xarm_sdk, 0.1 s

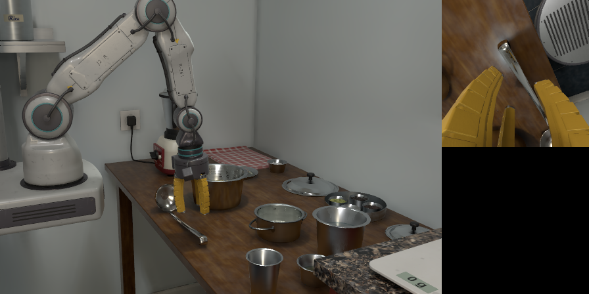R 397 -65 82, 7 -1 -100, -97 23 -7, 52. Camera -50 -1128 542, 43 87 -25, 90 -44 1
arm.set_servo_cartesian([397.0, -65.0, 81.9, -175.8, 0.1, -103.2])
arm.set_gripper_position(439)

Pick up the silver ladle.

arm.set_servo_cartesian([394.2, -73.2, 64.8, -175.9, -0.4, -95.7])
arm.set_gripper_position(429)
